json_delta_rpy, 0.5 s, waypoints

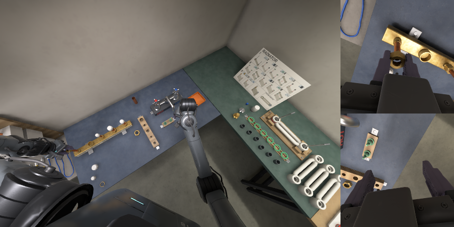R 462 33 231, 0 0 -100, 0 -100 0, 94. L 17 652 151, 0 0 -100, 95 -32 0, 27. Base. Head 22 69. Camera 212 21 945, 34 14 -93, 37 -93 0

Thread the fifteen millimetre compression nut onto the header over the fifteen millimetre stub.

{"right": {"position": {"x": -0.1, "y": 0.1, "z": 0.2}}, "left": {"position": {"x": 1.0, "y": 0.2, "z": -12.2}, "rotation": {"roll": 0.4, "pitch": 0.2, "yaw": 0.0}, "grip": 0.00}, "head": {"pan": 0.1, "tilt": 0.0}}
